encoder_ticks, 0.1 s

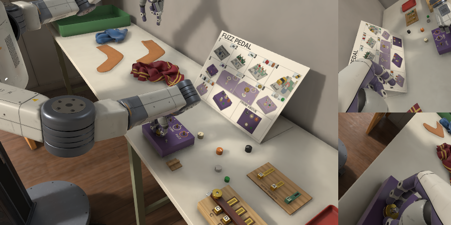R joints 83 27 -96 64 127 -76 -89, 578 -101 56, -1 0 -100, -48 88 0, 19, tips 15 29 124, 24 62 125, 6 64 125, -9 40 62, -21 40 56. L joints 86 54 -54 89 93 -86 -9, 583 270 323, 0 0 -100, -70 71 0, 38, tips 15 -11 124, 15 -83 126, 7 -44 74, -10 -40 66, -21 -39 60. Torso joints 649. Base. Camera 521 -760 627, 11 80 -60, 99 -12 1
2998,2352,952,2772,3489,1179,1030,19,15,29,124,24,62,125,6,64,125,-9,40,62,-21,40,56,3027,2659,1433,3066,3112,1068,1940,38,15,-11,124,15,-83,126,7,-44,74,-10,-40,66,-21,-39,60,649,0,0,2048

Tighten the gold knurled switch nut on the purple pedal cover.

2999,2389,953,2832,3472,1257,1130,4,16,42,121,23,58,124,6,57,123,-10,40,60,-20,40,55,3026,2659,1433,3066,3112,1068,1940,38,15,-11,125,15,-83,125,7,-44,74,-10,-40,66,-21,-39,59,649,0,0,2048
